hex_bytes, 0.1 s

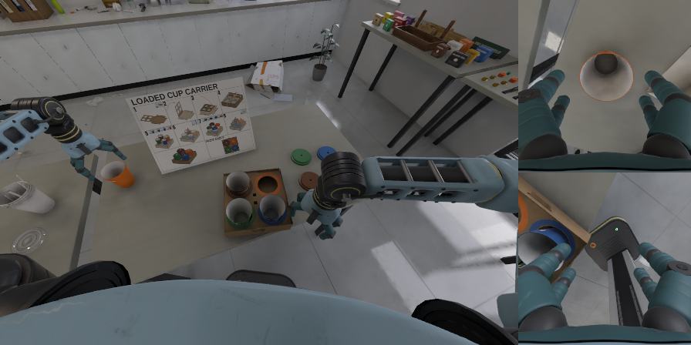R 144 481 165, 0 100 0, 76 0 -65, 79, tips 19 -48 131, 19 48 131, -19 48 131, -19 -48 131. L -545 505 373, 0 100 0, 63 0 77, 95, tips 18 56 131, 19 -56 131, -19 -56 131, -19 56 132. Base. Head 6 56. Camera 632, 0 83 56, 100 0 0

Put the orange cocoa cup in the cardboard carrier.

8008008008008008004C280080080080080080080080080080080080080880A7F580080080024C800800800800800800800800800800800800800800800800800
